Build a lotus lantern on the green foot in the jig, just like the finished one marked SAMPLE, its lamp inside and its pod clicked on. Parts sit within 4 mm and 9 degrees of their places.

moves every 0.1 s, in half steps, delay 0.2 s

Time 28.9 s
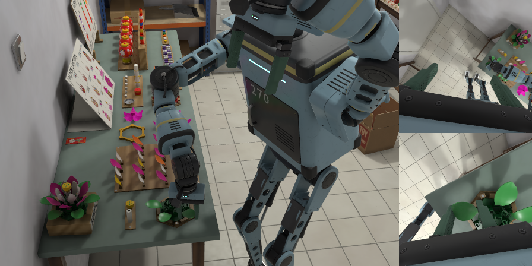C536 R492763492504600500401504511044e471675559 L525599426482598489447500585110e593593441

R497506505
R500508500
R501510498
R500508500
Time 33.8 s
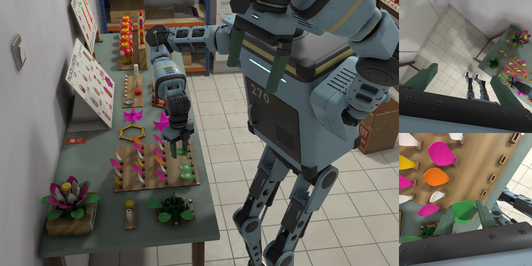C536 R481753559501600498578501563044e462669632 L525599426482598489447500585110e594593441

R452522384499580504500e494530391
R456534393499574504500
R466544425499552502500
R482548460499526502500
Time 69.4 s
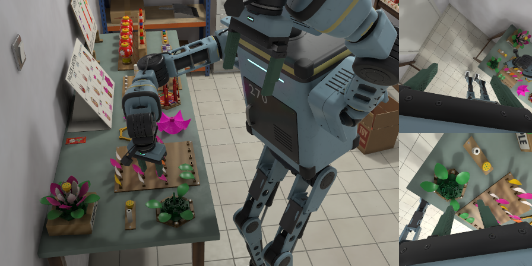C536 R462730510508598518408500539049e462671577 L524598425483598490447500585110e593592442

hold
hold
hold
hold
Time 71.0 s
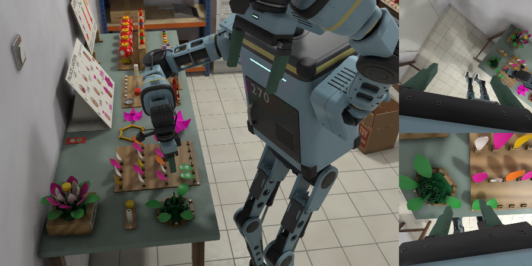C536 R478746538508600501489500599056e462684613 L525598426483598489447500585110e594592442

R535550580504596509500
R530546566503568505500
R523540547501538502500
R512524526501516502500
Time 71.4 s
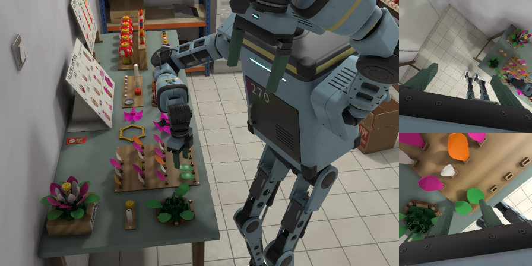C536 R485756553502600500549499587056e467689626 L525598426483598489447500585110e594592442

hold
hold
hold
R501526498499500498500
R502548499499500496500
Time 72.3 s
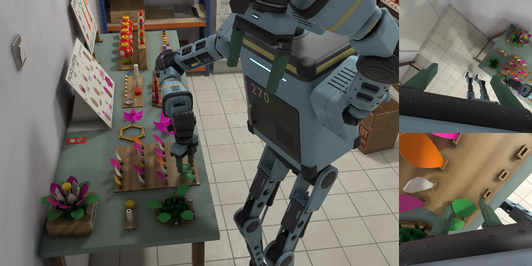C536 R487768558502600500558499581055e472694631 L525598426483598489447500585110e594592442

R500502500500498500490 L500500500
R500500500500500500490
R500484500500500500490
R499462498500504500500
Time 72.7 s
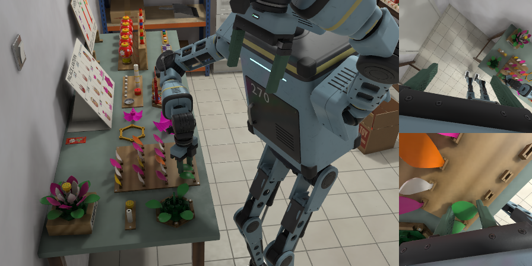C536 R487769558502600500558499582044e472694631 L525598426483598489447500585110e594592442

R488432484500522500500
R472420464499544502500
R452448429499574502500
R437490401499596504500
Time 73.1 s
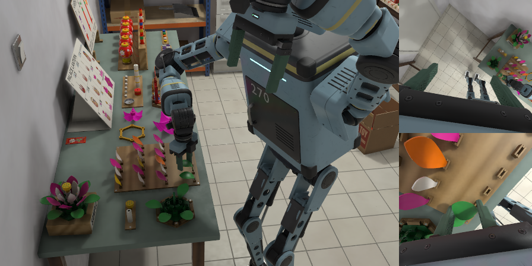C536 R486761556502600500563499577044e470692631 L525598426483598489447500585110e594592442

R432520391501604504500
R434532398501598504500e504532400
R452536423499568504500
R470534451499536504500
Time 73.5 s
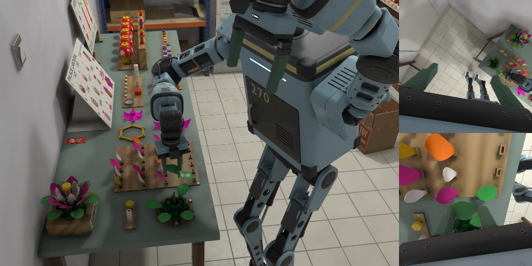C536 R472757535500600500599500515044e469698609 L525598425483598489447500585110e594592442

R485524477499514504500
hold
hold
hold
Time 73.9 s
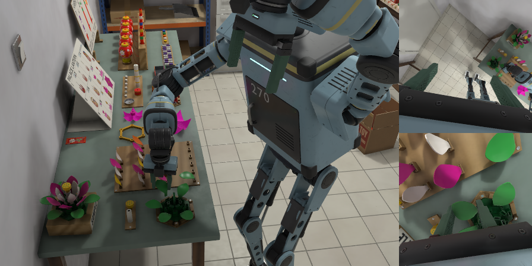C536 R467763526498600501599502490044e470700602 L525598426483598489447500585110e594592442

R506502491
R511502482502500501500
R510504484
R503506495
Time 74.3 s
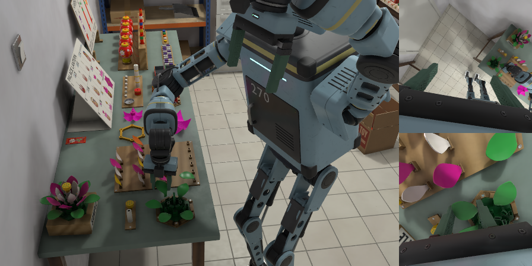C536 R467763525497600500599503490044e470700602 L525598426483598489447500585110e594592442

R500508500
R500510500
R500508500
hold
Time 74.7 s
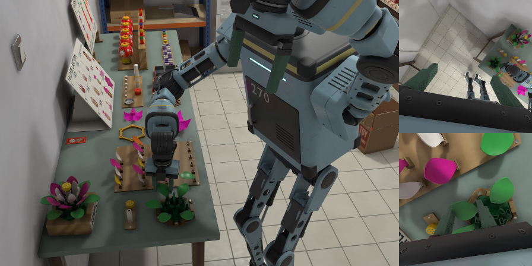C536 R468764523497600501599503490044e471701599 L525598426483598489447500585110e594592442

hold
hold
R498504499
R498510499500500500510
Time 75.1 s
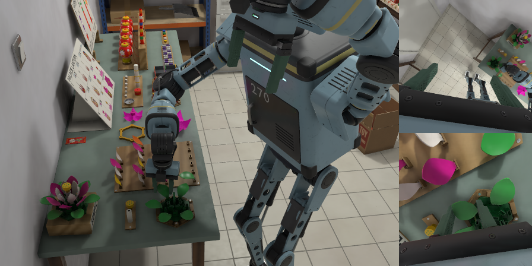C536 R468765523497600501599503490044e471701599 L525598426483598489447500585110e594592442

hold
hold
hold
R502496501
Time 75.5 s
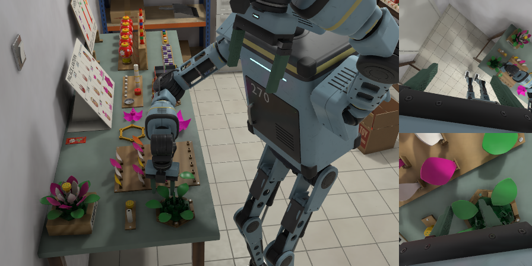C536 R468767523497600501599503490054e471702599 L525598426483598489447500585110e594592442

R502472501500498500500
R505446503500492500500
R520436520501464498500
R539446541499432498500
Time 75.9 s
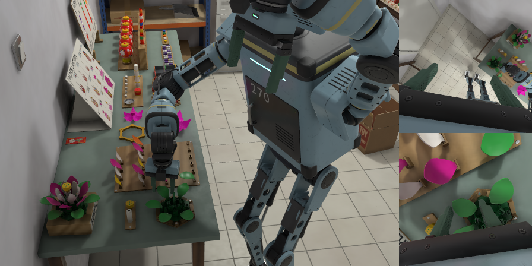C536 R468763523497600501600503491054e471701599 L525598426483598489447500585110e594592442

R551476557499416496500
R557506567501412496500
R559528567503414497500
R555532564503420497500
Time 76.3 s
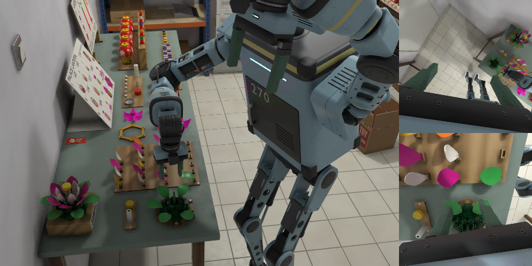C536 R477754533499600499592501540054e467695608 L525598426483598489447500585110e594592442

R542532551501442496500
R528526534501468498500
R516516519500486500500
hold
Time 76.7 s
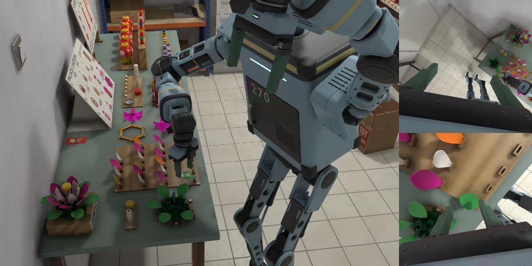C536 R487760545501600500561500579054e468694618 L525598426483598489447500585110e594592442

hold
hold
R499520498501500498500
R497538497
R498538499501500498500
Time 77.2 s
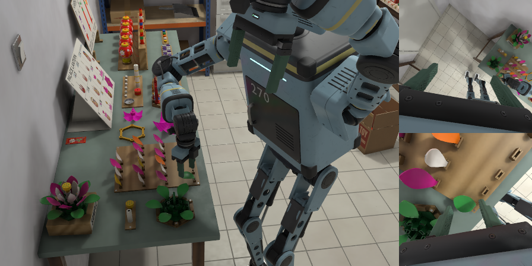C536 R489762546501600500558500581054e469695620 L525598426483598489447500585110e594592442

R500526500501502498460
R500514500500500500460
R500504500500500500460
R500502500500500500490
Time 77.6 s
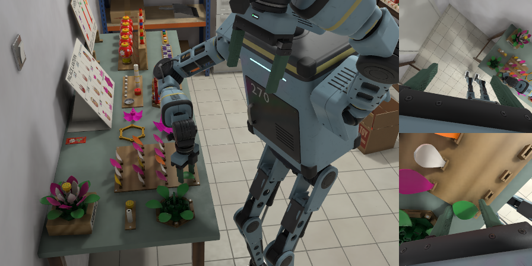C536 R488769546502600500558498581049e470697619 L525598426483598489447500585110e594592442

R500500500500500500490
R500486500499500502490
R501468498499506502500
R500450492498532499500
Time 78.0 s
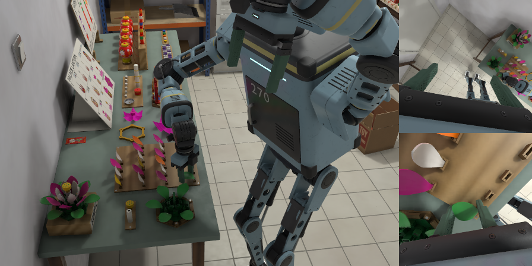C536 R488769546503600500558498581044e470697619 L525598426483598489447500585110e594592442

R502442484498564499500
R507452475500588500500
R509468467502598501500
R512480464502602501500
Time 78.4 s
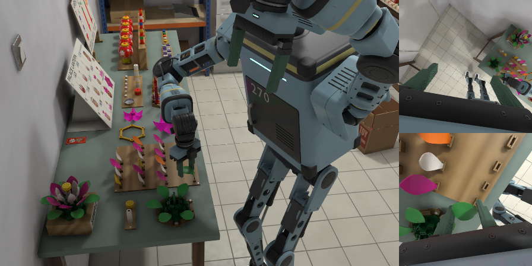C536 R488760544502600499576500565044e469696619 L525598426483598489447500585110e594592442

R513486460499604502500
R513492458499604502500
R513496458502604501500
R513498458502604501500
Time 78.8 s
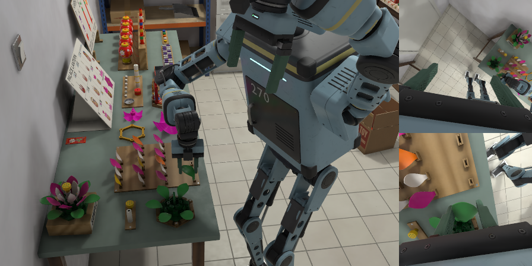C536 R491754537500600499600500496044e472702612 L525598426483598489447500585110e594592442

R514500456501604502500
R516504457501604502500
R517506459502604501500e533530453
R515508460500602500500e509506457
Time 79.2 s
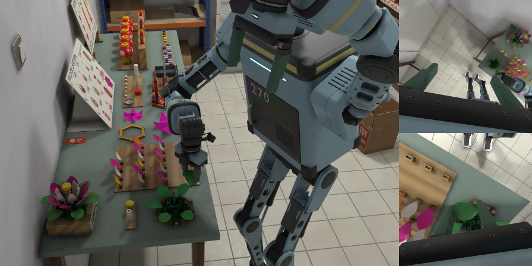C536 R494754526499600501561501421044e481713599 L525598426483598489447500585110e594592442

R513508460500600500500e487480457
R515512458500600500500e476468457
R515518458500600500500e492480459
R513530468501580498500e514506471
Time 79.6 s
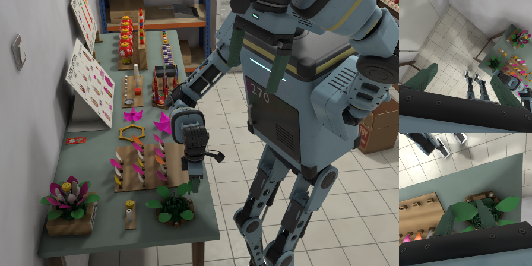C536 R497756519500600503499503400044e481713592 L525598426483598489447500585110e594592442

R511538476501552498500
R506530487500526500500
hold
R500500500
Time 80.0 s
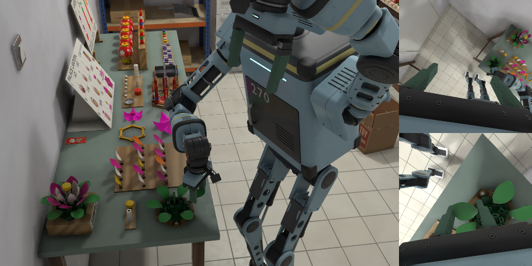C536 R500762511502600503442504418044e483713584 L525598426483598489447500585110e594592442

R501500502500500500500
hold
R498500499
R490500497501500496500
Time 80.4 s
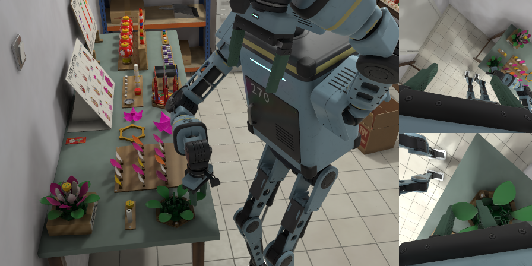C536 R500763511502600503441503419044e483713585 L525598426483598489447500585110e594592442

R484502498502498494500
R486504498
R494506500
R500508500
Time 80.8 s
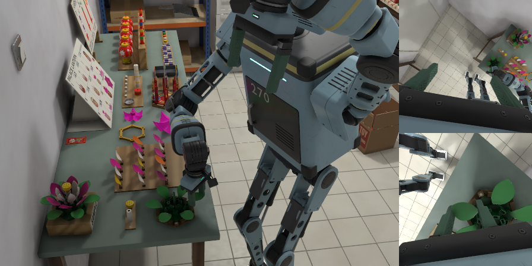C536 R498763511504600504442505419044e483713584 L525598426483598489447500585110e594592442

R500512500
R500508500
hold
hold
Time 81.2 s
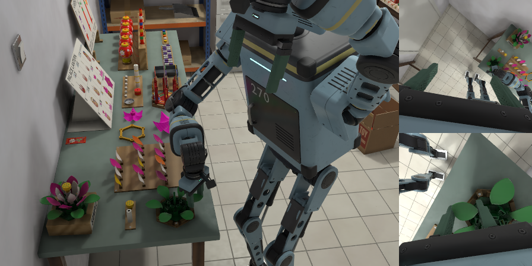C536 R497765511504600504442506419044e483713585 L525598426483598489447500585110e594592442

R500506500
R500512500502500501510
hold
hold
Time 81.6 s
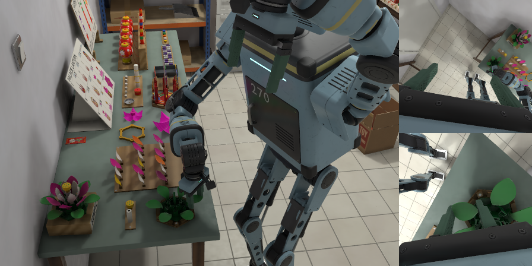C536 R497766511504600504442506419044e483713585 L525598426483598489447500585110e594592442

R500500500
R500496500
R498468499
R494434500501502498500
R481410509503512497500e469466498
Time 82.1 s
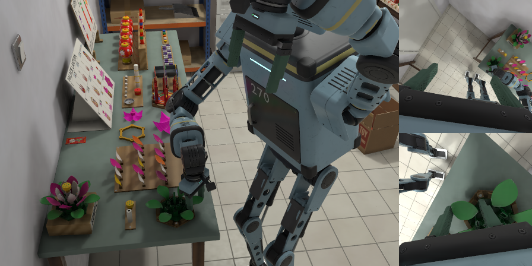C536 R498767511504600505442506419054e484713584 L525598426483598489447500585110e594592442

R464408526508524492500e444440508
R437436550514542487500e441440534
R417476571517556482467e455458561
R408502581518560478500e472478573
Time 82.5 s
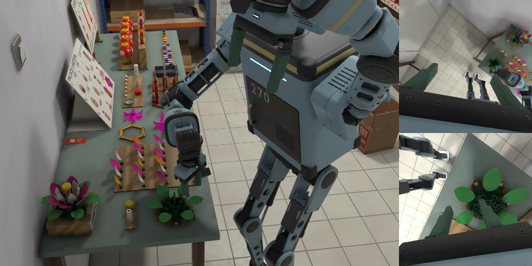C536 R492748514508599507433511427054e473703587 L525598426483598489447500585110e594592442

R406514581514560477500
R414522576512560476500
R418522569510554478500
R436522555506536485500
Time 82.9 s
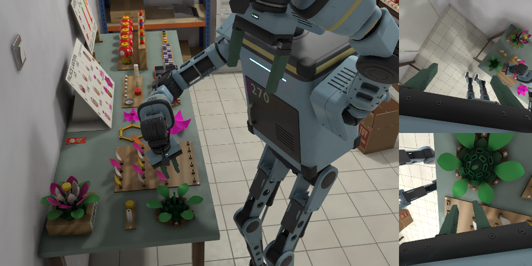C536 R475748529526596511413528460023e470700599 L525598426483598489447500585110e594592442

R456522540502518492500
R478514521501508498500
hold
hold
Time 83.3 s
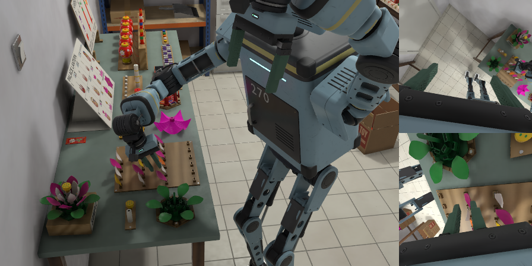C536 R461753541540591506409540487021e469699608 L525598426483598489447500585110e594592442

hold
hold
R500496500 L496506499
Re493508504 L495518497501500498500e497510495
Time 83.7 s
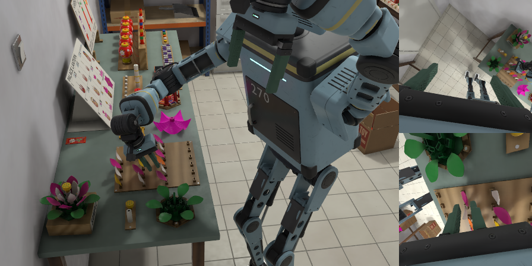C536 R460753542540592506409540489021e469699609 L525598426483598489447500585110e594592442

Re488520507 L495528495e499516498
R500504500500500500500e483530508 L497532497e502520501
R496496499e484526506 L503518503e509514504
R500500500e491520504 L507508506499500502500e511508507
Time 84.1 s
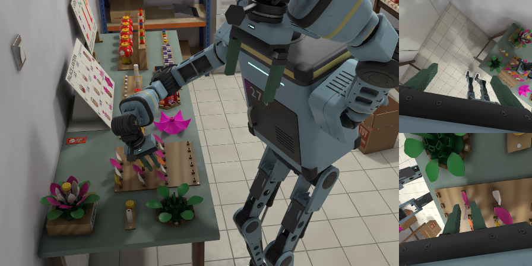C536 R460754542540591506409541488021e468701609 L524603425484598490447500585110e593594441

L509498506499500502500
R500498500 L505494503
hold
hold
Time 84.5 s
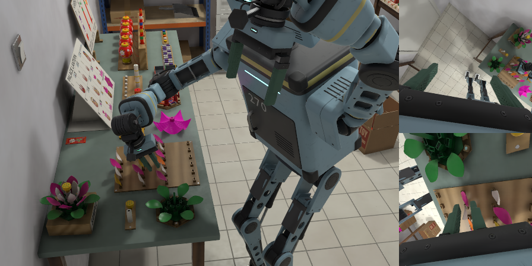C536 R460753542539592506409540488021e466706610 L525604426483598489447500585110e595596442

hold
R510526501
R518548501
R518548501 L500502500
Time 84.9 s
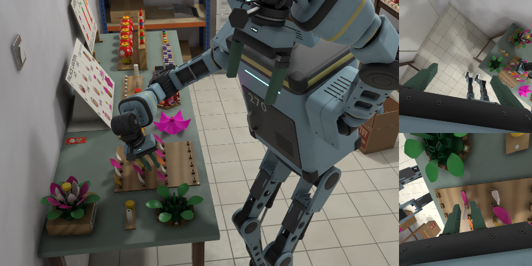C536 R460753542539592506409540488021e466705610 L525604426483598490447500585110e595596442

R510528501500498500479
R506514502
hold
hold
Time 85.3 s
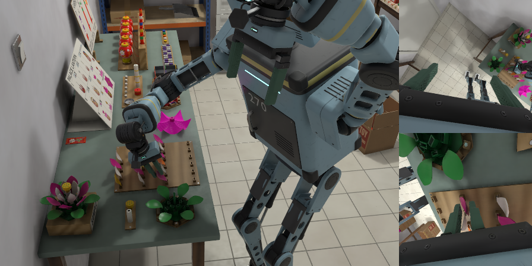C536 R463762542540592506409540488010e468708611 L525604426483598490447500585110e596596442

R500498500
R500486500
R501470496500496500500
R513454483500474500500e481476478
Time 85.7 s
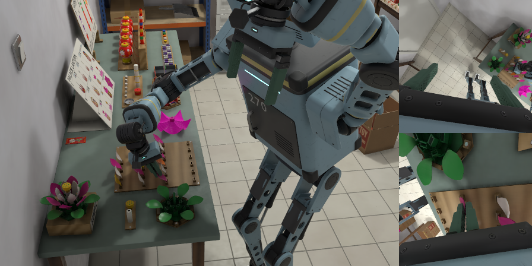C536 R463761542540592506409540488006e468709611 L525604426483598490447500585110e596596442

R529446470500446500500e465454453
R537456460500420500500e456430431
R538470458500404500500e458416415
R536480456500400500500e469412405
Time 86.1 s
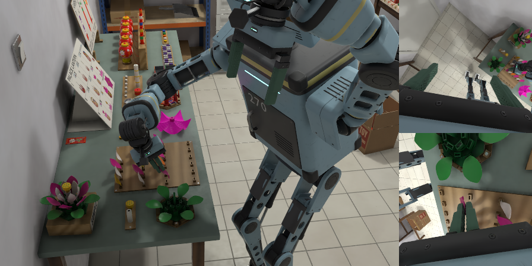C536 R468751537535592519420540456006e462699602 L525604426483598490447500585110e595596442

R536486456500398500500e485420401
R537488454500398500500e501438403
R536488451500398500500e510448407
R537490448500398500500e516460415
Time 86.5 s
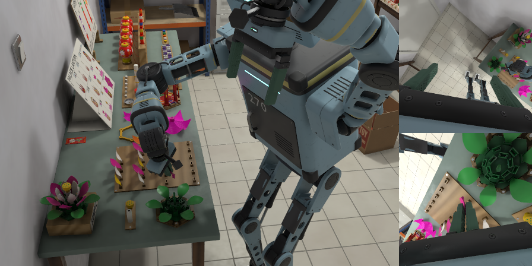C536 R475748528515592537464540415006e458685586 L525604426483598490447500585110e595596442

R535490445498398499500
R538492444498398499500
R538496444500400500500
R541508440500398500500
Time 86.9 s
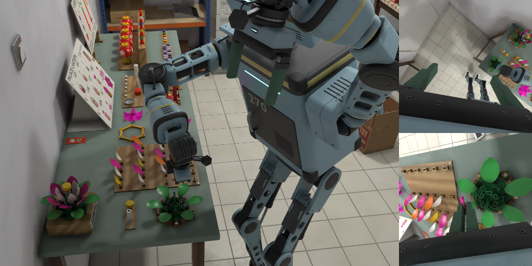C536 R484745515483592535541539417006e462676564 L525604426483598490447500585110e595596442

R539520440499404498500
R528536458499434498500
R516544477500464500500
R506532491500486500500
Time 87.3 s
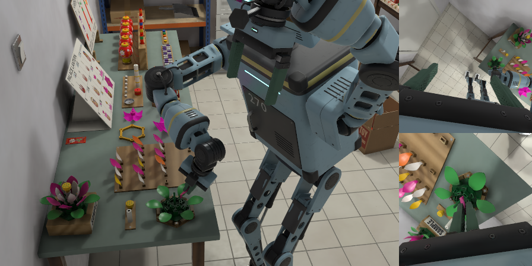C536 R491748505467592519581538456006e467674556 L525604426483598490447500585110e595596442

hold
hold
hold
R501500502498500499500
R503500503
